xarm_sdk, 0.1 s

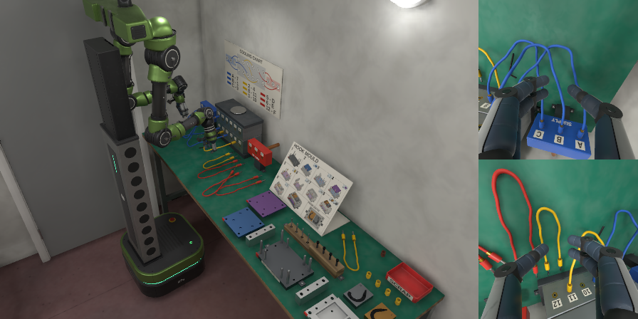R 335 -142 944, 8 30 -95, 0 95 30, 29, tips 0 -23 146, 12 23 146, -12 22 147. L 378 251 989, 8 -15 -99, 0 99 -15, 28, tips 0 23 145, 12 -22 147, -12 -22 146. Base. Camera -595 -1733 2150, 48 67 -57, 81 -59 -1
right.set_servo_cartesian([334.6, -142.0, 943.8, 162.7, 4.3, 178.5])
right.set_gripper_position(194)
right.move_thumb(0.0, -23.4, 145.8)
right.move_index(11.5, 22.6, 146.4)
right.move_middle(-11.5, 22.3, 146.8)
left.set_servo_cartesian([377.8, 250.8, 989.2, -171.2, 4.5, -179.5])
left.set_gripper_position(188)
left.move_thumb(0.0, 22.9, 145.4)
left.move_index(11.5, -22.0, 146.8)
left.move_middle(-11.5, -22.2, 146.5)
base.move(0.0, 0.0, 0.0)

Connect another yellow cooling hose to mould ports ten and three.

right.set_servo_cartesian([336.7, -143.7, 942.8, 162.6, 4.3, 178.6])
right.set_gripper_position(191)
right.move_thumb(0.0, -23.4, 145.9)
right.move_index(11.5, 22.5, 146.5)
right.move_middle(-11.5, 21.9, 146.7)
left.set_servo_cartesian([380.0, 249.0, 988.8, -171.2, 4.4, -179.5])
left.set_gripper_position(193)
left.move_thumb(0.0, 23.0, 145.3)
left.move_index(11.5, -21.4, 146.7)
left.move_middle(-11.5, -22.0, 146.7)
base.move(30.1, -45.6, 2.5)
